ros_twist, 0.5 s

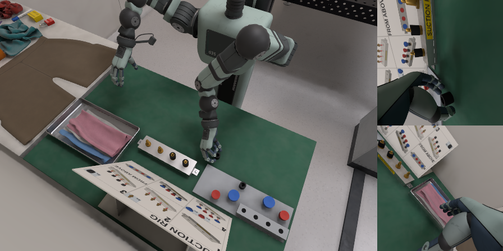R 430 -248 176, -1 0 -100, 100 1 -1, 81, tips 12 -11 103, 18 88 105, 4 90 105, -11 90 102. L 479 172 18, 2 65 -76, -99 11 6, 37, tips 12 -16 104, 19 -67 105, 5 -63 105, -9 -34 55. Base. Camera 832 267 802, -45 -27 -85, -51 86 -1

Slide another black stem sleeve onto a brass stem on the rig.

right_twist: {linear: {x: 0.000, y: 0.000, z: 0.000}, angular: {x: 0.00, y: 0.00, z: 0.00}}
right_gripper: {position: 0.081}
right_thumb: {thumb_x: 0.000, thumb_y: 0.000, thumb_z: 0.000}
right_index: {index_x: 0.000, index_y: 0.000, index_z: 0.000}
right_middle: {middle_x: 0.000, middle_y: 0.000, middle_z: 0.000}
right_ring: {ring_x: 0.000, ring_y: 0.000, ring_z: 0.000}
left_twist: {linear: {x: 0.002, y: 0.005, z: 0.007}, angular: {x: -0.31, y: -0.03, z: 0.06}}
left_gripper: {position: 0.037}
left_thumb: {thumb_x: 0.000, thumb_y: 0.000, thumb_z: 0.000}
left_index: {index_x: 0.000, index_y: 0.007, index_z: -0.001}
left_middle: {middle_x: 0.000, middle_y: 0.000, middle_z: 0.000}
left_ring: {ring_x: 0.000, ring_y: 0.000, ring_z: 0.000}
cmd_vel: {linear: {x: 0.000, y: 0.000}, angular: {z: 0.000}}
